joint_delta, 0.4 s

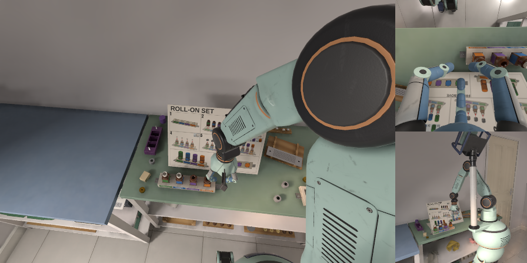R joints -25 24 128 -6 25 -29, 335 158 925, -1 -2 -100, 50 86 -2, 33, tips 0 -24 146, 22 13 146, -21 12 147. Torso joints 316. Base. Camera 43 219 1562, 62 7 -78, 11 -99 0

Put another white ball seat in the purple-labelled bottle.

R499501499499501502501i500500500m499500500 B499432500
